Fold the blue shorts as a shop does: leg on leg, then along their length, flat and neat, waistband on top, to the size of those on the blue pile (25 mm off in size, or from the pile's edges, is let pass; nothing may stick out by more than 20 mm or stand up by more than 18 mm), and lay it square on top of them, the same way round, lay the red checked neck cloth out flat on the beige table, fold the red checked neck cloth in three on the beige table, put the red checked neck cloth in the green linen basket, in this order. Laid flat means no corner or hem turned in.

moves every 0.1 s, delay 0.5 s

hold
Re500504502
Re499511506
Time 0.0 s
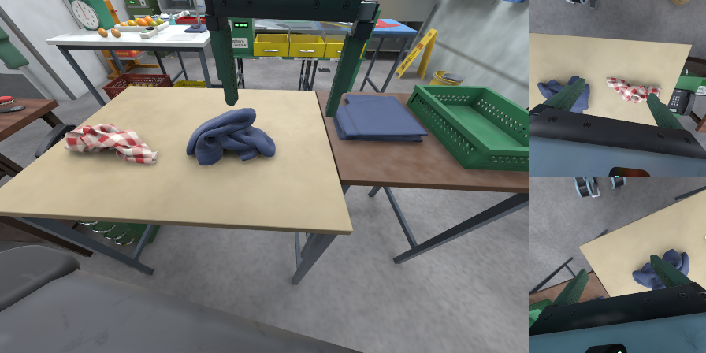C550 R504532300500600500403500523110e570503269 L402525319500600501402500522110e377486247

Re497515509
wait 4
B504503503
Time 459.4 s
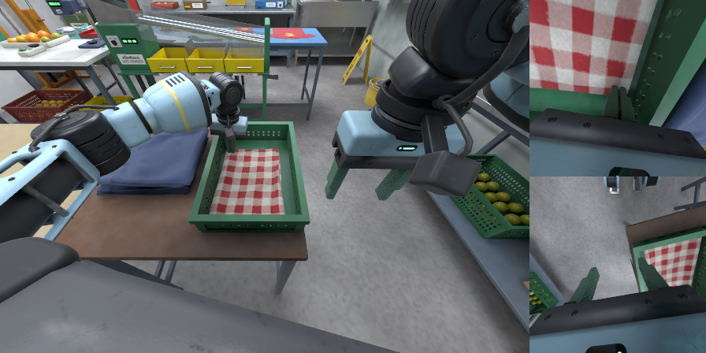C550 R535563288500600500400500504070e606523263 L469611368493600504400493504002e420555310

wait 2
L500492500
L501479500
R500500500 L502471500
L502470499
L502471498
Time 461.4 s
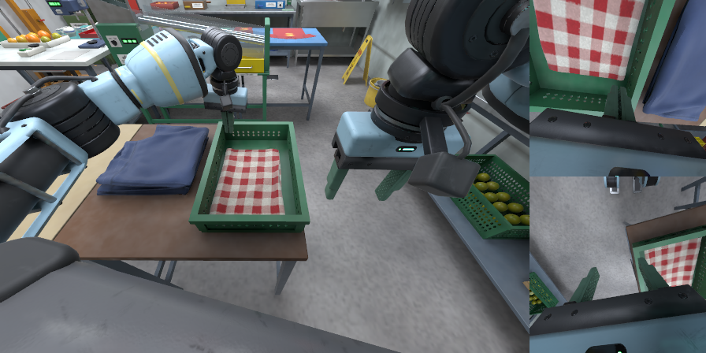C550 R535563288500600500400500504070e606523263 L471588366493600504400493504002e420544310

hold
L499482494500500500540
L498465488500500499540
L497460483500500498540e489480498
L496467482499499498540e484477494
L495476480499499499535e483478494
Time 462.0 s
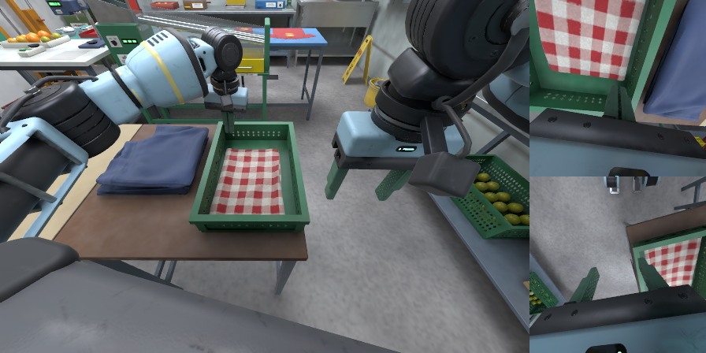C550 R535563288500600500400500504070e606523263 L471588366493600504400493504002e421544310

L494484478499500499500e482483492
L493491475e480492493
L492490474e480489492
L491492472499500499500e478488490
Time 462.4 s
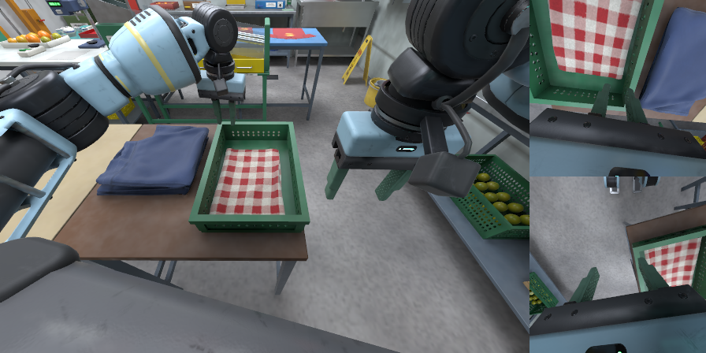C550 R535563288500600500400500504070e606523263 L470574360495600504400495504042e416537309

L490492470e477490489
L488493467499500499500
L487493465499500499500
L486494463
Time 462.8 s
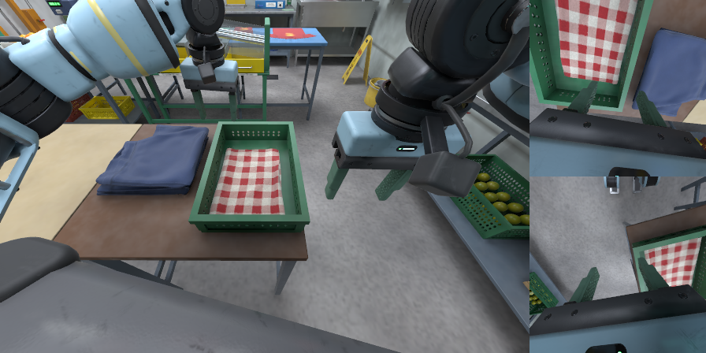C550 R535563288500600500400500504070e606523263 L467568350496600503400496504070e407531306

L485495461498500500500
L484496459498500499500
L483497457e474499482
L481497454e474498480
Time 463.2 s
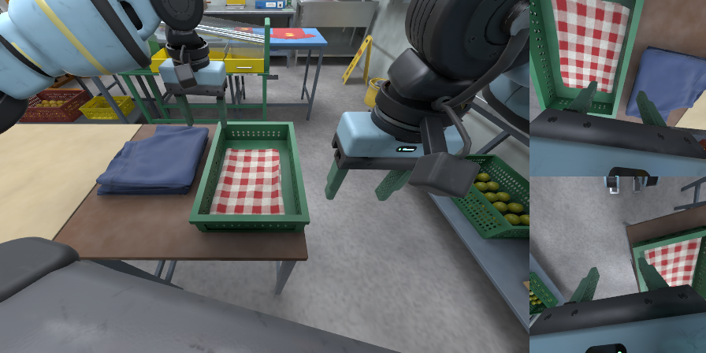C550 R535563288500600500400500504070e606523263 L463565337498600502400498504070e397529301

L482498455e476501481
L489499472499500499500e486502488
L496500490e495500495
hold
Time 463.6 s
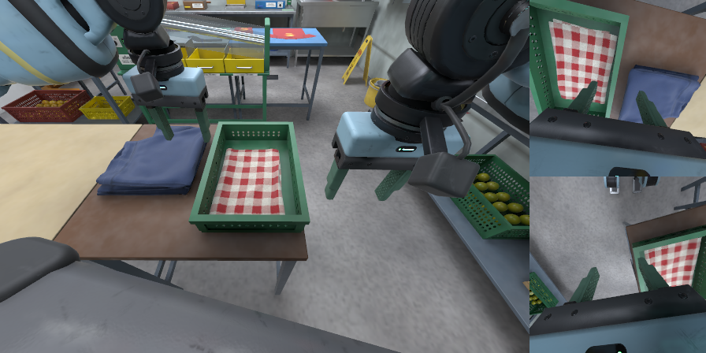C550 R535563288500600500400500504070e606523263 L456563320499600501400499504070e386529294

hold
hold
hold
hold
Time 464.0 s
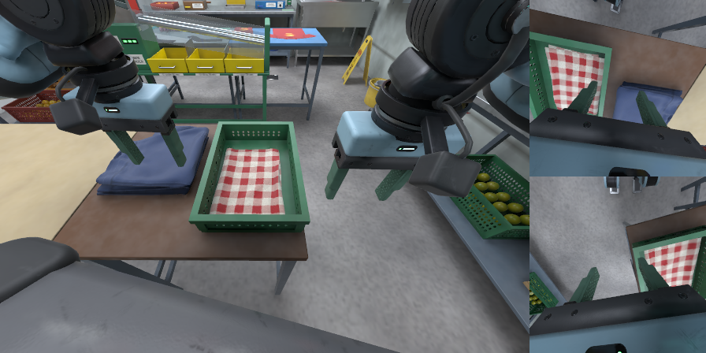C550 R535563288500600500400500504070e606523263 L450562305500600501400500504070e379529289

hold
hold
hold
hold
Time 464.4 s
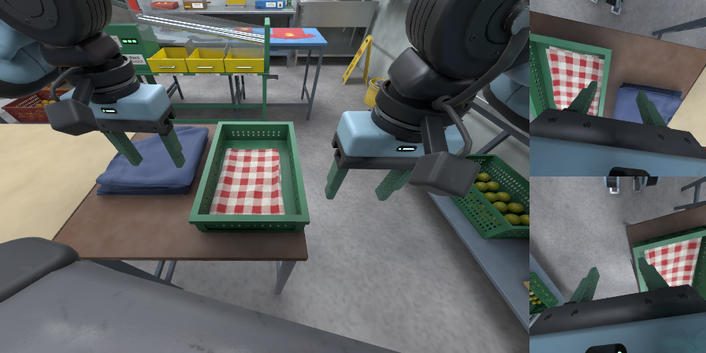C550 R535563288500600500400500504070e606523263 L450562305500600500400500504070e379529289

hold
hold
hold
hold
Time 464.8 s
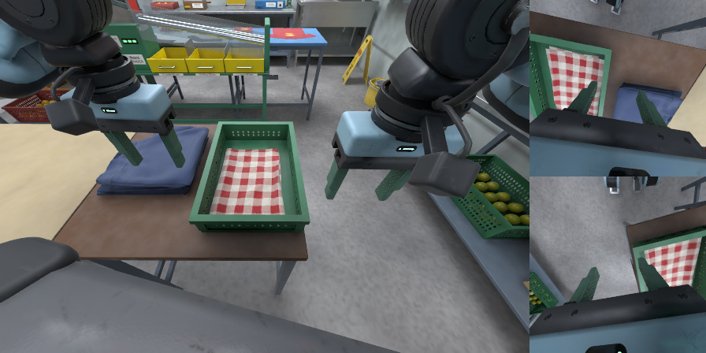C550 R535563288500600500400500504070e606523263 L450562305500600500400500504070e379529289

hold
hold
hold
hold
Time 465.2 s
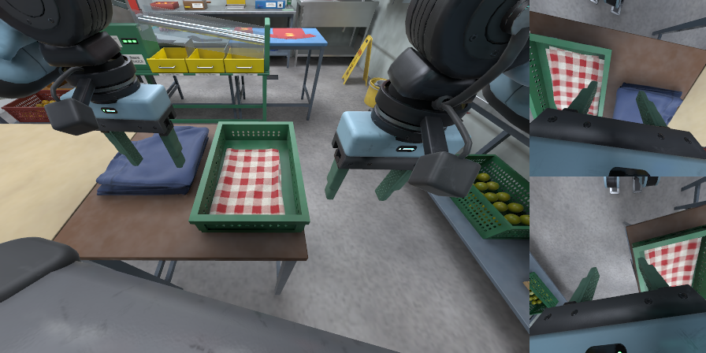C550 R535563288500600500400500504070e606523263 L450562305500600500400500504070e379529289

done
